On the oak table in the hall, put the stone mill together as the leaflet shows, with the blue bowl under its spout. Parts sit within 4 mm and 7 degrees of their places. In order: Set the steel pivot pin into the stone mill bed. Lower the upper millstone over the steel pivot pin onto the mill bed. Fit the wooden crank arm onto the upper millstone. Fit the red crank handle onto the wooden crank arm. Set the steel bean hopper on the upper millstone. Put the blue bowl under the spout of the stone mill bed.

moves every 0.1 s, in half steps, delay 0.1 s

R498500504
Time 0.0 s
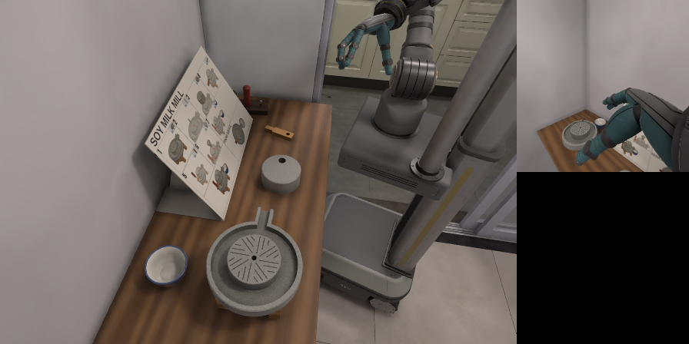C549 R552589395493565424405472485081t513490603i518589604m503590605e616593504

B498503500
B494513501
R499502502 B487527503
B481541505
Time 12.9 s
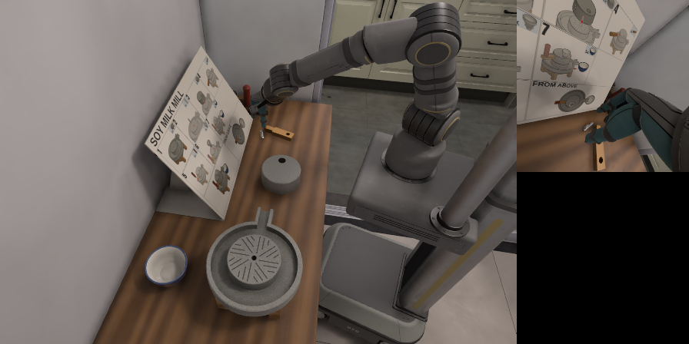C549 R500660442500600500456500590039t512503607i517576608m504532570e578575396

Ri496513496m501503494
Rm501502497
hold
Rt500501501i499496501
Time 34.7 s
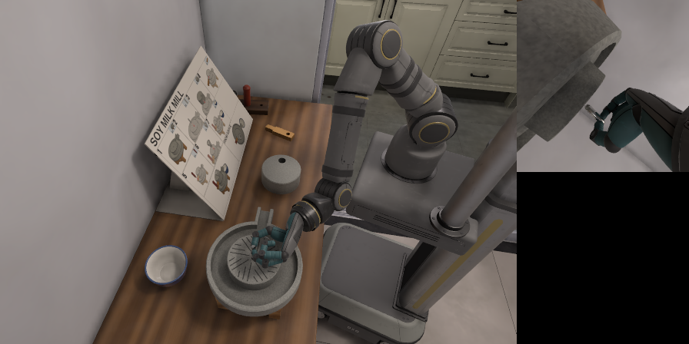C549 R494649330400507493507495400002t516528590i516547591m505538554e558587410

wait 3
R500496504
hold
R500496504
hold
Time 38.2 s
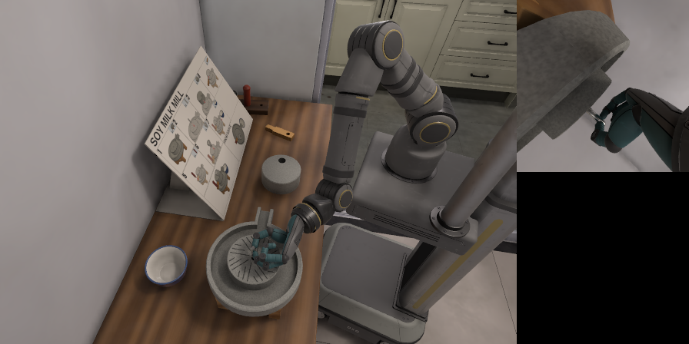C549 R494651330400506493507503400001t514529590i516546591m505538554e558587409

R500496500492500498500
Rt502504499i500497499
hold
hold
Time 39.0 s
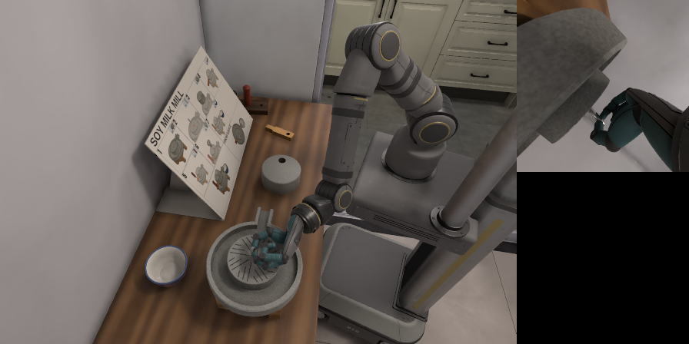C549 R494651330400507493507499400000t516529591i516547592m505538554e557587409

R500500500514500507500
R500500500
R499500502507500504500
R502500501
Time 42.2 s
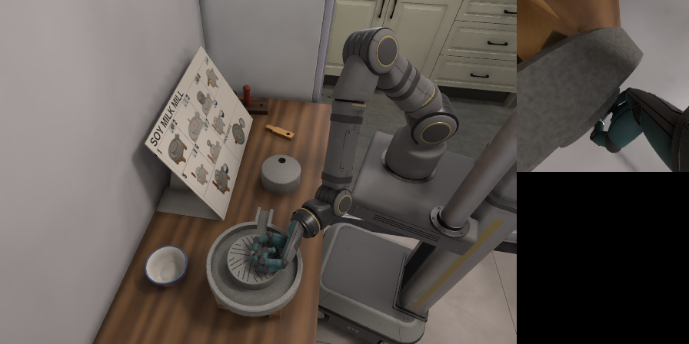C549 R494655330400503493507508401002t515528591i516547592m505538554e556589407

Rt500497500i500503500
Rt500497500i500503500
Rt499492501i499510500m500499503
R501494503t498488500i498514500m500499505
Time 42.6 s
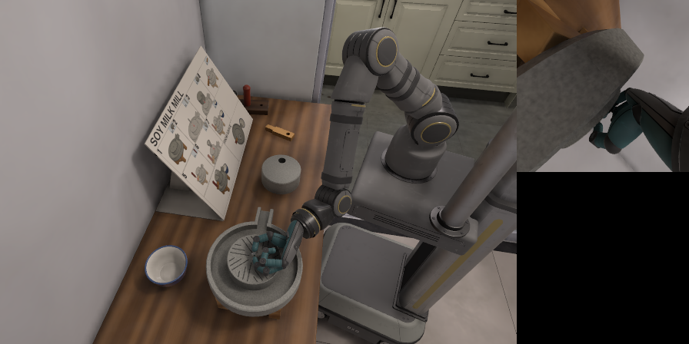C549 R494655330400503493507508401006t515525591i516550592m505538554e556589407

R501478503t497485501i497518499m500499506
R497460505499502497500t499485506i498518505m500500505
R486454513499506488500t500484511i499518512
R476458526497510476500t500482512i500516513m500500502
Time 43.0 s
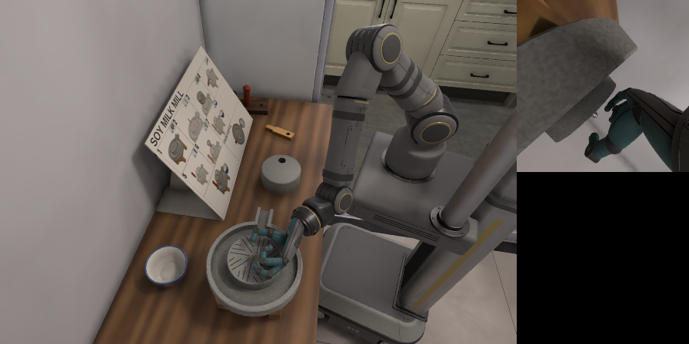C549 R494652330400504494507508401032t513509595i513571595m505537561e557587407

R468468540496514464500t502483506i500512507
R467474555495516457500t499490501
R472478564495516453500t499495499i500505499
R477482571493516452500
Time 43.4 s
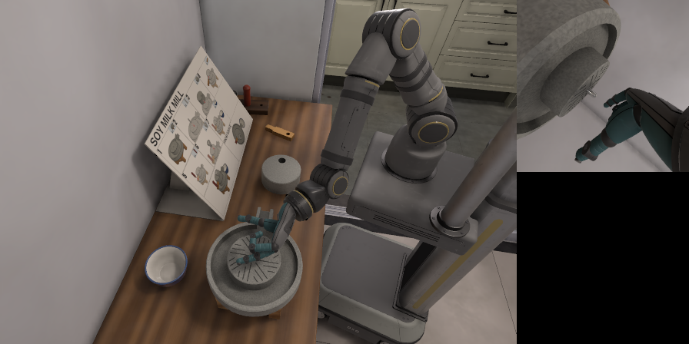C549 R490648336402521500501505400058t514491603i513586605m505536562e565581410

R484488575492516451500
R489492578492516451500
R495496580490514450500
R499500580491512448500
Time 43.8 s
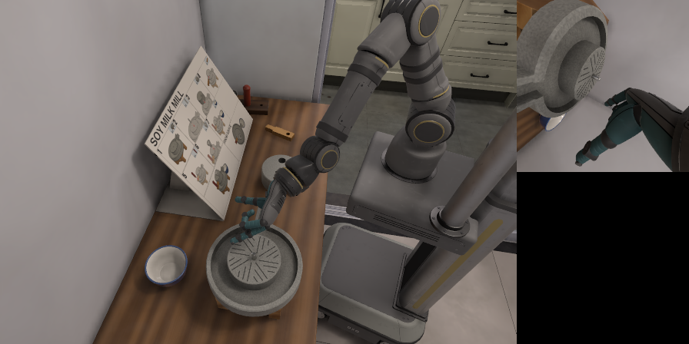C549 R487647347411546507493502400061t513489603i513589604m505536562e573576414

R501502581491510448500
R506504581491508448500
R507506582490508450500
R510508581490506450500
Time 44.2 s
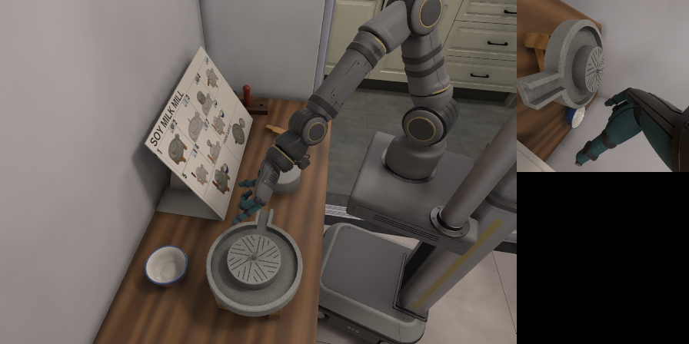C549 R489648361430571508488499401061t513489603i513589604m505536562e578575425

R514508579490504450500
R516510578491502448500e500520549
R519512577491500448500
R520514575491500448500
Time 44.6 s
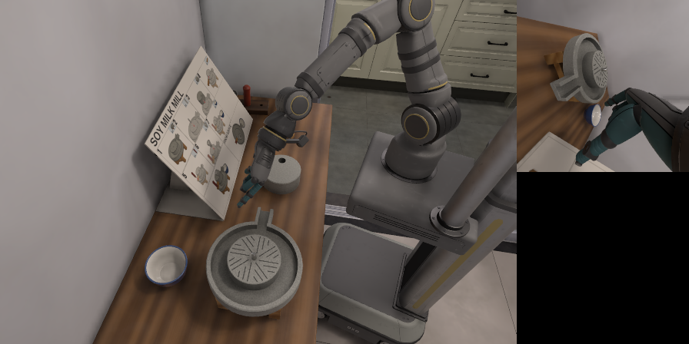C549 R491650371448585506485498401061t513489603i513589604m505536562e578578432

R523518574491498448500
R525520574491496448500
R526524572493494447500
R529526571494494450500
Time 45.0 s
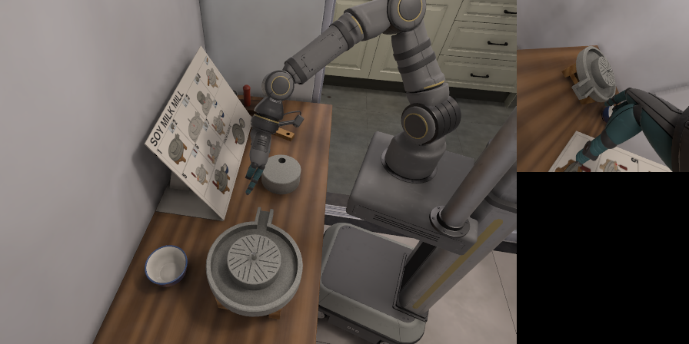C549 R495653382473596501486497401061t513489603i513589604m505536562e576581438

R535534576496494455500
R548542583496494464500
R562554586498496477500
R573564582
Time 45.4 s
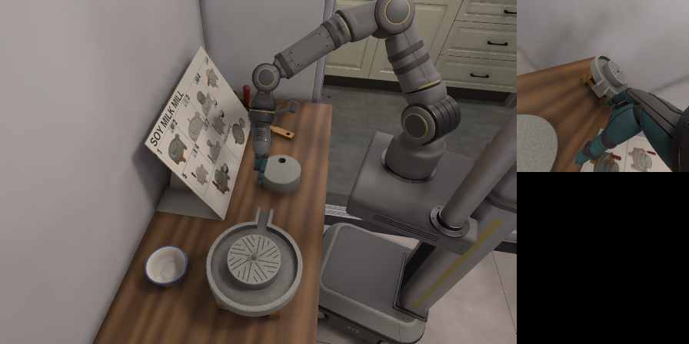C549 R502659394496600498488497401061t513489603i513589604m505536562e574586442

R572562566
R562554545
R543536526
hold
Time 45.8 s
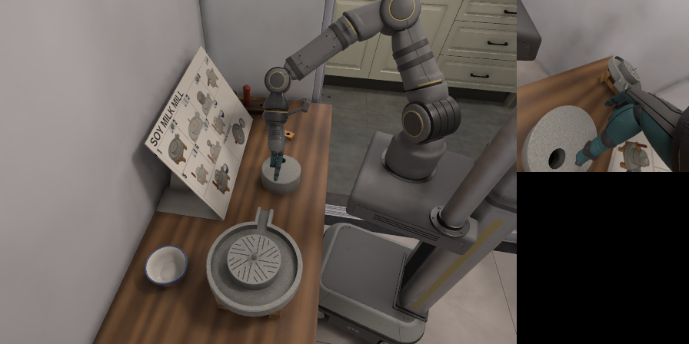C549 R513669404499600497489497401061t513489603i513589604m505536562e581587449

hold
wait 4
R500500500
R500502500
hold
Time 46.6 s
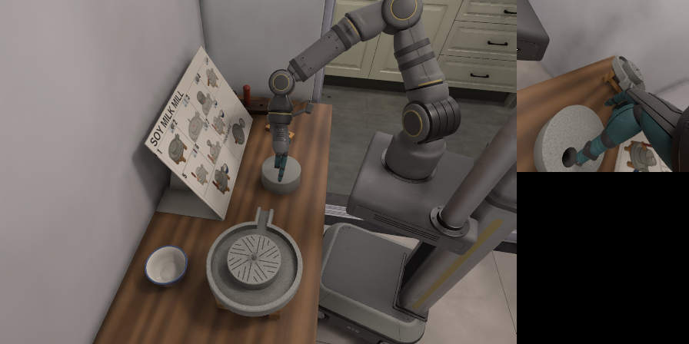C549 R514670404500600498489498401061t513489603i513589604m505536562e581587449

hold
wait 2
Ri501500500m500500501
Ri502500500m499501510
Ri505500501m499512530
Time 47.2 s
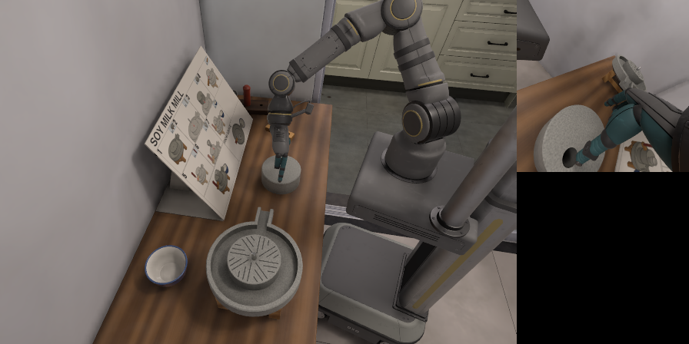C549 R514670404500600498489498401061t513489603i513588604m505536564e581587449

Ri506501500m499531540
Rm501549532
Ri503501500m501539515
Rm501525502
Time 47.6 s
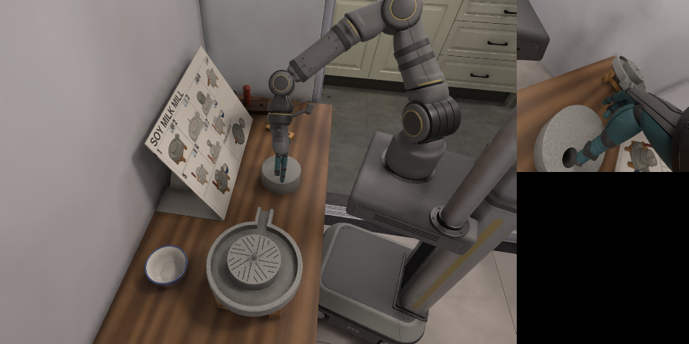C549 R514670404500600498489498401079t512489603i519589604m505572605e581587449

Rm500512499
hold
R500508500498500499500
R500524500
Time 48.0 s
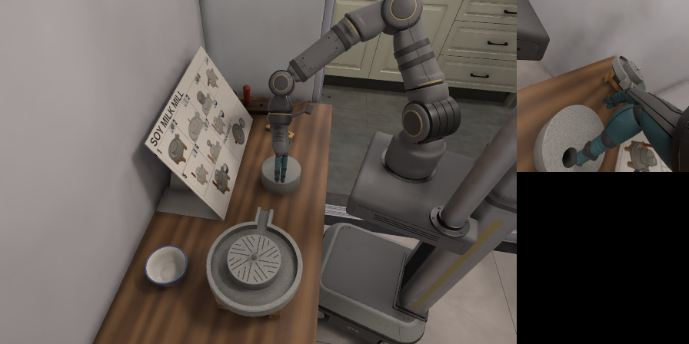C549 R514670404500600498489498401081t513489603i520589604m505589605e581587449

R501538503
R501544503
R502540501
R500536500
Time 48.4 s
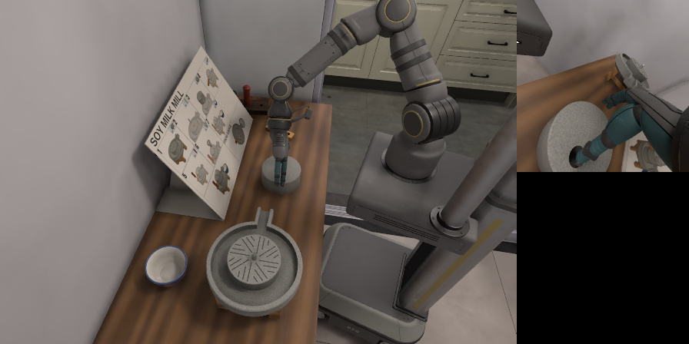C549 R514675404500600497489497401081t513489603i520589604m505590605e579589451

R500528500
hold
hold
hold
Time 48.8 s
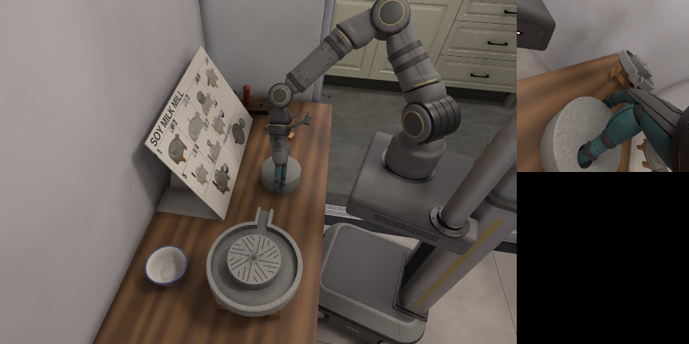C549 R514680404500600497489497401081t513489603i520589604m505590605e577592452

hold
Rt500503501i500497501m500496501
Rt500505501i500495501m500494500
hold
Rt500505501i500495500m500495500
Rt500506500i500495500m500494500
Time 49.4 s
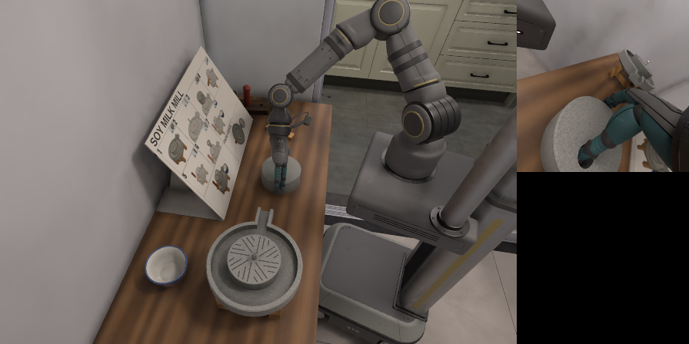C549 R514680404500600497489497401078t513494604i520584605m505584605e577592452

Rt500501500i500495500
Ri501500500m500499500
Rt500516502i500493501m500493500
Rt501534500i499485501m500486499
Rt502546495i498478500m500479497
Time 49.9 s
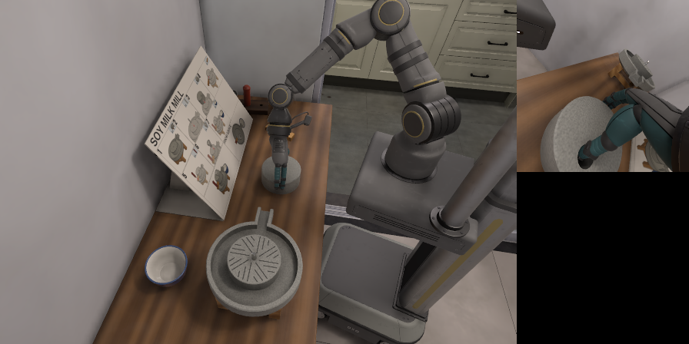C549 R514680404500600497489497401073t513495604i520581605m505581605e577592452

R500498500i498478500
R500488500i498477500m500478497
R500478500500502500500t503543494
R498466499500506500500
R499452497500514500500
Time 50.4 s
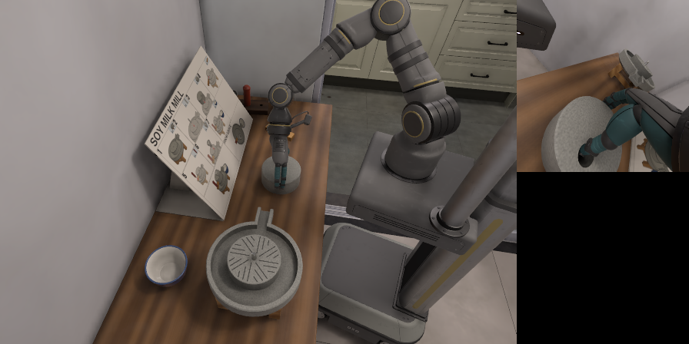C549 R514679404500600497489497401069t513499605i520580605m505580605e577591452

R497438489500524500500
R495420479500532500500
R491414464500540500500
R488412453500544500500
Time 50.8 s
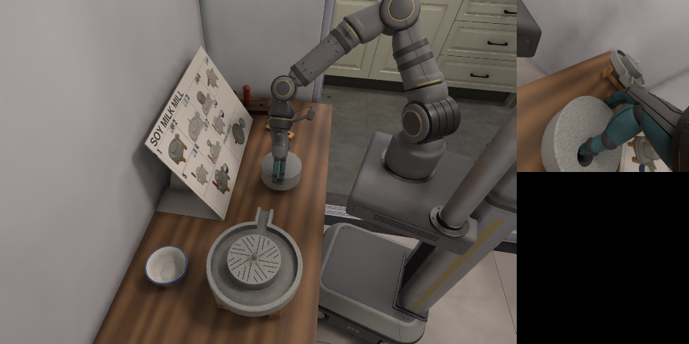C549 R514672403500600496479496402069t513499605i520581605m505581605e582587449

R484420443500548500500
R481424436500548500500
R479430431500548500500
R479436426500548500500
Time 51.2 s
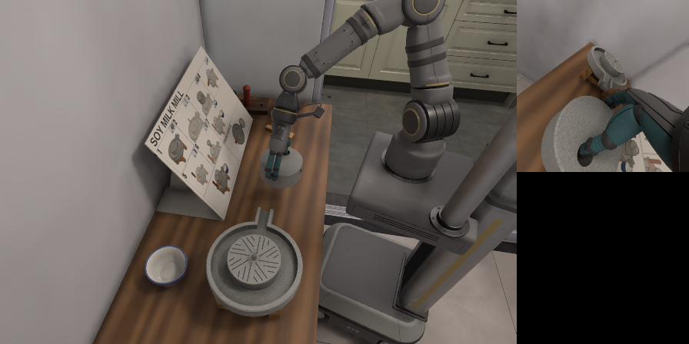C549 R511659394499600497453496412069t514499605i520581605m505581605e589576436

R478440424500550500500
R477444421500550500500
R476446420500548500500
R474452419501548498500t500542494i498476500m500477497
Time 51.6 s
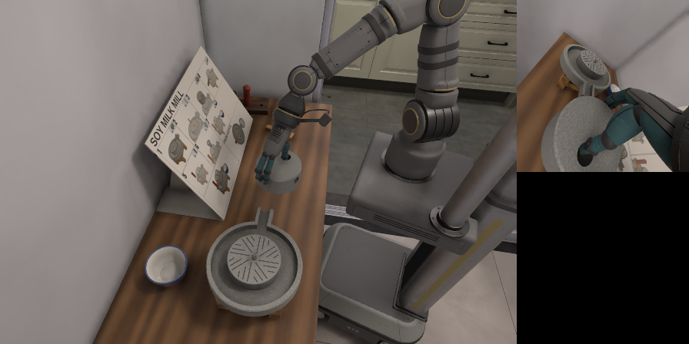C549 R508651383498600497434496425069t514499605i520581605m505581605e592571425

R475454417501548498500e511490409
R474454415501548498500e496498446
R474454415500550500500e480502483
R472456414499550502500e464506495
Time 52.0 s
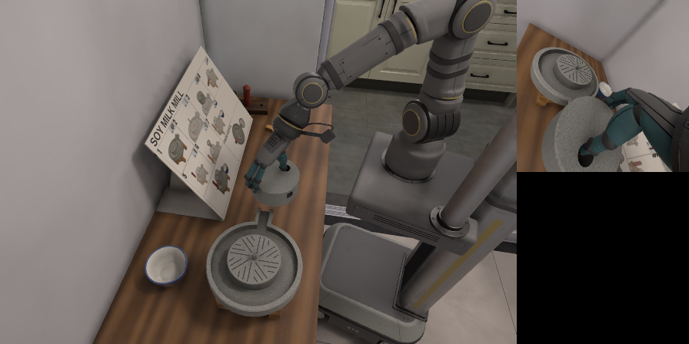C549 R504645369499600499416498446069t513499605i520581605m505581605e594569410

R471460411499550502500e451510495
R470462410499550502500e438516489
R470466408499550502500
R470470408499552502500
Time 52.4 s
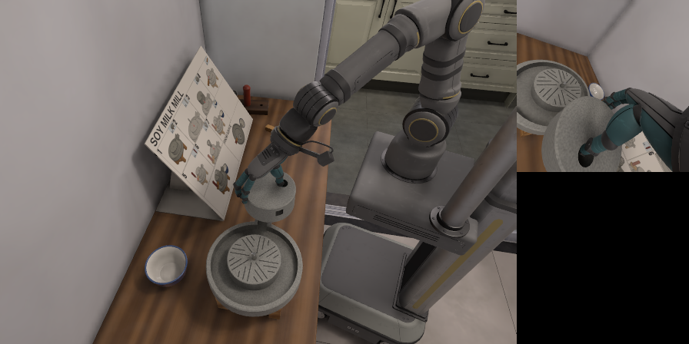C549 R499640356498600499405498470069t512499605i520581605m505581605e585571409

R470474408501552503500
R472480409501550503500
R475490413501548503500
R478502419499544502500
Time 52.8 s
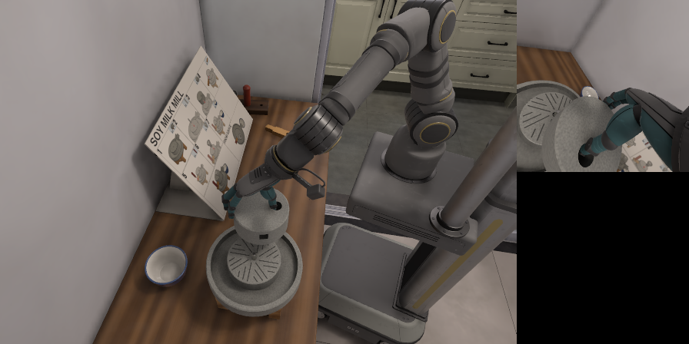C549 R494637342497600500400497496069t512499605i520581605m505581605e573576402

R484514438499538502500
R490520459499530502500
R495514479
R499504493498510499500
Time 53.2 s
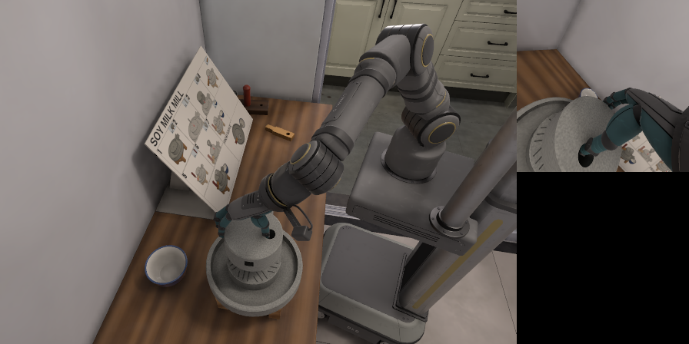C549 R492640332496600500401496514069t512499605i520581605m505581605e566582394

hold
R502494501
hold
hold
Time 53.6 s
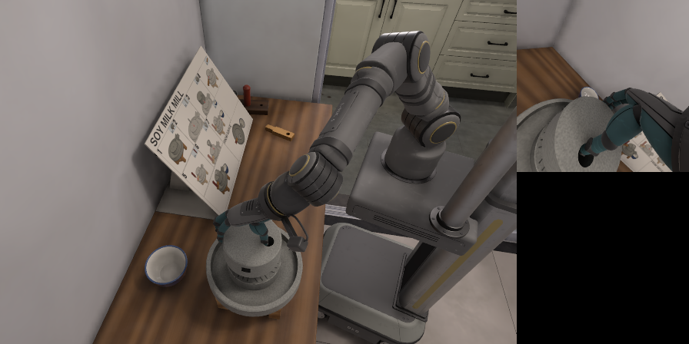C549 R491641331496600500402496519069t512499605i520581605m505581605e565583393

hold
hold
R503490504t503542494m501477497
R504488505
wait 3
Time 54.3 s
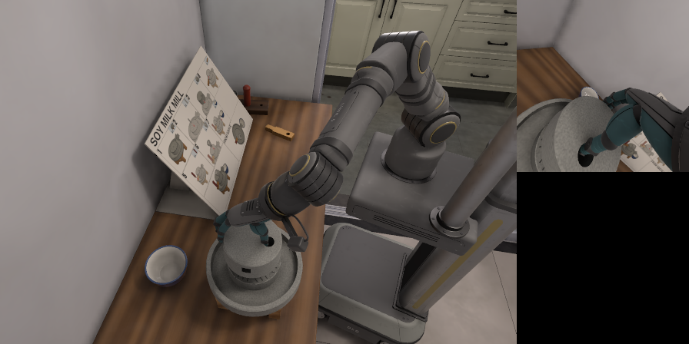C549 R492641331496600500402496519069t513499605i520581605m505581605e565583393

hold
R501494503501500498500
R503498504502498496500
R503502504
R503506504
R503506504
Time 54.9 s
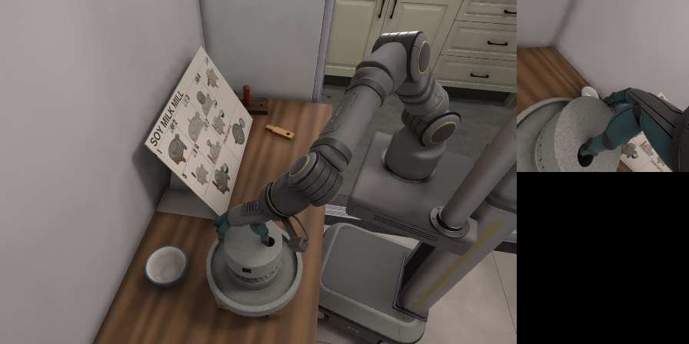C549 R492642331497600501402497518069t513499605i521581605m505581605e565583393

R501508503501500498500
R501506503
R502506501
R501506503
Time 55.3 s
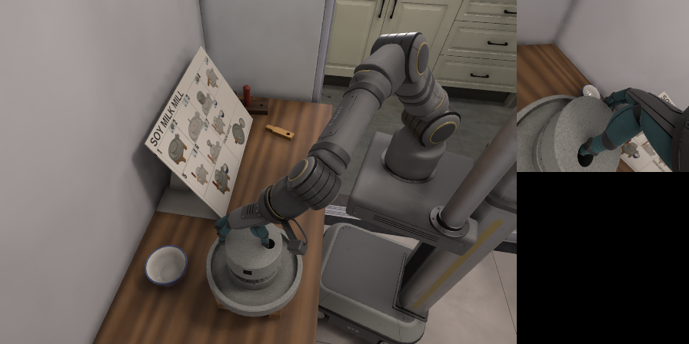C549 R492645332498600501402497518069t513499605i521581605m505581605e564584392

R501506503
R501508503
R503508504
R503508504
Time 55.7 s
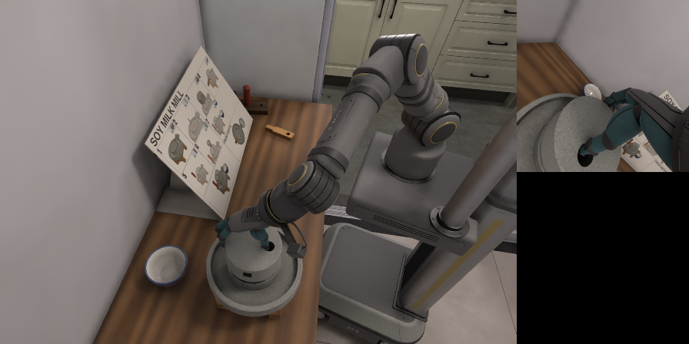C549 R492647332498600501402497518069t513499605i521581605m505581605e564584392

R503508504
R501504503
hold
hold
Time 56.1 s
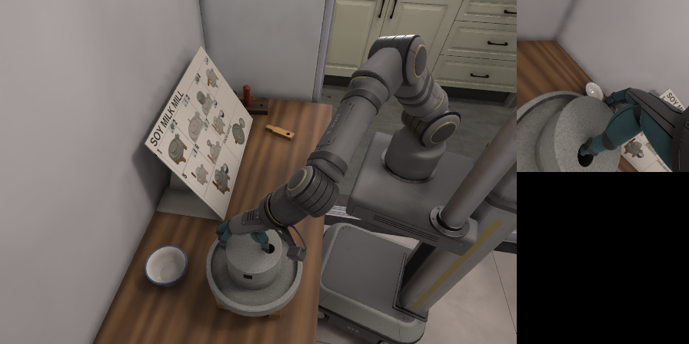C549 R492649332498600501402497518069t513499605i521581605m505581605e564584392

R501506503500500500500t502532498i498481501m500482499
Rt500511501i499494501m500494500
R501506503t500499500i500501500m500501500
Rt500499500i500501500m500501500
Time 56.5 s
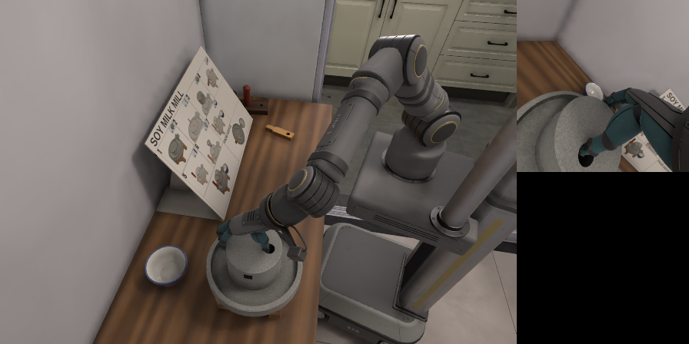C549 R492649332497600501402497518071t513498605i521582605m505581605e564584392

Rt500499500i500502500m500502500
Rt500499500i500502500m500502500
Rt500498500i500503500m500503500
R501496503
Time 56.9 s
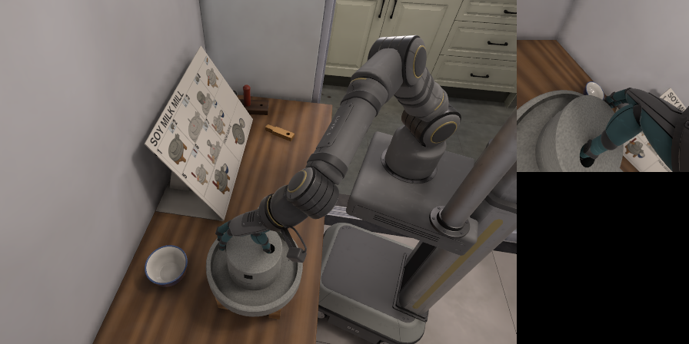C549 R492650332498600501402497518077t513495604i521585605m505584605e564585392

R501476503
R501454507500498500500t501500500
R506444537498488499500t501501500
R513448572499478497500t501500500m500501500
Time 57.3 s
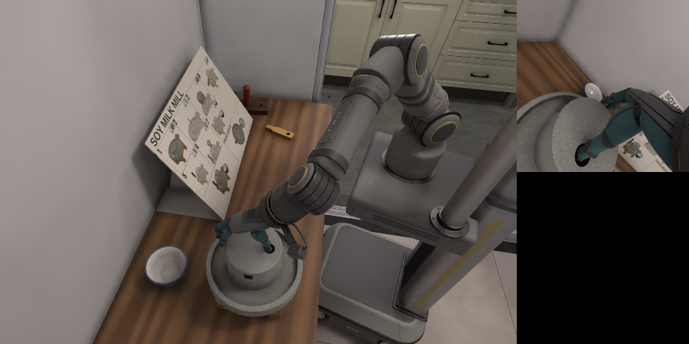C549 R492646332498600501402497517080t513494604i521587605m505586605e564584392

R520468609500468496500t500499500i499500500
R526490634501462494500
R530510648499460493500t499499500
R529520654499460493500
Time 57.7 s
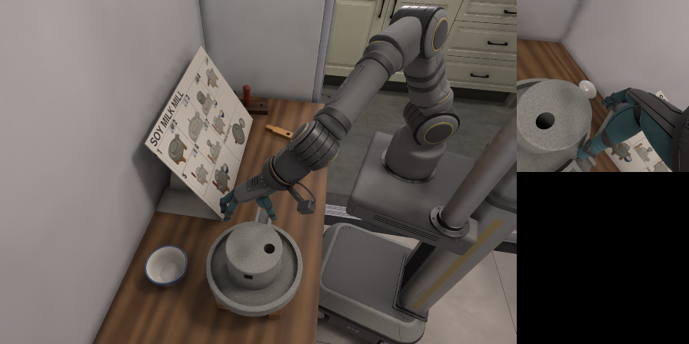C549 R495642347500600501400500501081t513493604i520587605m505586605e573576402

R529528654499460493500
R529532654501460494500
R526536655503460495500
R526536655503458495500
